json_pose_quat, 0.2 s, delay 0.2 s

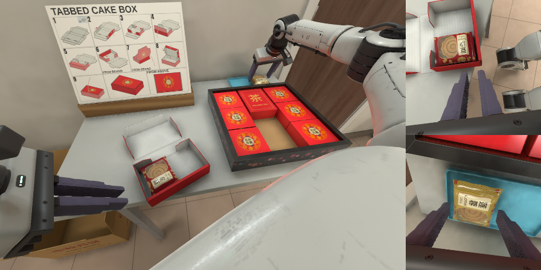R 600 -656 41, 37 -25 -89, 37 92 -10, 86. L 324 49 88, 2 -50 -87, -100 -3 0, 18. Base. Head -32 48. Camera 137 -41 405, 57 -35 -74, -53 -85 0
{"right": {"position": [0.600, -0.656, 0.041], "rotation": [0.213, 0.175, 0.957, -0.093], "gripper": 0.086}, "left": {"position": [0.324, 0.049, 0.088], "rotation": [0.179, 0.694, -0.672, 0.186], "gripper": 0.018}, "base": [0.000, 0.000, 0.000], "head": [-0.553, 0.839]}

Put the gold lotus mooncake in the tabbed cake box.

{"right": {"position": [0.600, -0.657, 0.030], "rotation": [0.213, 0.174, 0.957, -0.093]}, "left": {"rotation": [0.179, 0.694, -0.672, 0.187]}, "head": [-0.551, 0.838]}
